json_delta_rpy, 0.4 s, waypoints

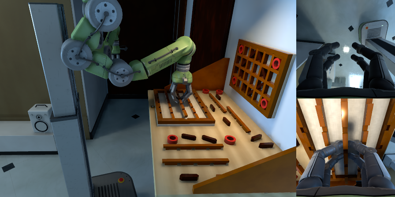R 420 -167 45, 0 1 -100, -96 26 1, 7, tips 18 -11 146, 18 11 146, -18 11 146, -18 -11 146. L 205 481 57, 1 0 -100, -18 -98 0, 30, tips 18 23 147, 18 -23 147, -18 -23 147, -18 23 147. Base. Camera 20 -927 445, 27 86 -43, 96 -29 1

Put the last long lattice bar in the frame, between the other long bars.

{"right": {"position": {"x": -0.6, "y": 0.5, "z": -11.1}, "rotation": {"roll": -0.4, "pitch": 0.3, "yaw": 0.0}, "grip": 0.00, "thumb": {"thumb_x": 0.0, "thumb_y": 12.2, "thumb_z": -5.5}, "index": {"index_x": 0.0, "index_y": -18.9, "index_z": -9.0}, "middle": {"middle_x": 0.0, "middle_y": -19.0, "middle_z": -9.1}, "ring": {"ring_x": 0.0, "ring_y": 19.1, "ring_z": -9.2}}, "left": {"position": {"x": 0.0, "y": -0.1, "z": 0.0}, "thumb": {"thumb_x": 0.0, "thumb_y": -0.4, "thumb_z": 0.2}, "index": {"index_x": 0.0, "index_y": 0.4, "index_z": 0.3}, "middle": {"middle_x": 0.0, "middle_y": 0.4, "middle_z": 0.3}, "ring": {"ring_x": 0.0, "ring_y": -0.4, "ring_z": 0.3}}}
